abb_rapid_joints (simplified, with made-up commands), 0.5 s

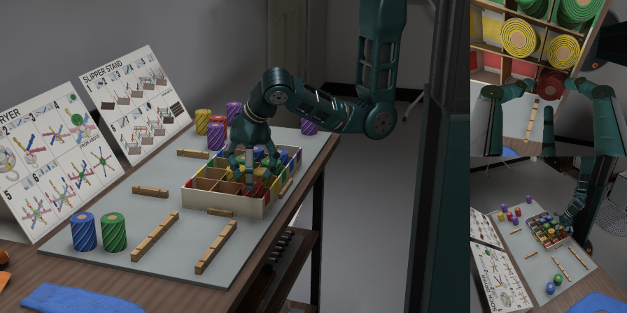R joints -23 -7 127 -32 -95 -135, 359 53 103, 0 0 -100, -84 55 0, 59, tips 0 -37 152, 33 19 152, -33 19 153. Torso joints 718. Base. Camera 341 1418 729, 4 -92 -39, -100 -3 -2
MoveAbsJ [-22.5,-6.5,127.4,-32.2,-94.8,-134.6], v10, fine, tool0;
g_MoveTo 59.0;
Set_thumb [0.0,-37.4,152.1];
Set_index [33.1,19.1,152.2];
Set_middle [-32.6,18.8,152.7];
Set_torso [717.6];
Set_base [0.0,0.0,0.0];

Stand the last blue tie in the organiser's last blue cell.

MoveAbsJ [-22.5,9.3,122.4,-29.1,-98.3,-146.2], v300, fine, tool0;
g_MoveTo 59.1;
Set_thumb [0.0,-37.5,152.1];
Set_index [33.1,19.4,152.1];
Set_middle [-32.7,19.0,152.6];
Set_base [-0.1,0.0,0.0];
